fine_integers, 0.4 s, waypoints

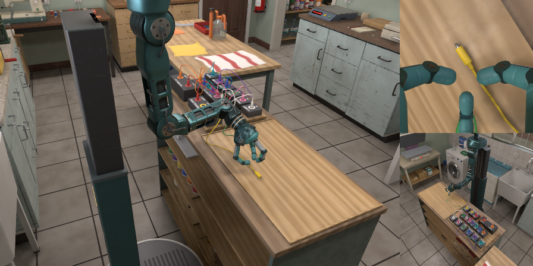R 420 -110 936, 17 -42 -89, -34 82 -45, 28, tips 0 -22 137, 20 11 136, -19 11 136. Base. Camera -186 -933 1717, 35 76 -54, 91 -40 1
41965,-10980,93588,-5857,29112,-6959,2827,0,-2246,13670,1959,1131,13625,-1925,1111,13650,0,0,0

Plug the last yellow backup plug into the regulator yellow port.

42774,-13151,90719,-5987,29060,-6956,2838,0,-2260,13674,1975,1125,13618,-1851,1080,13679,-6,0,4
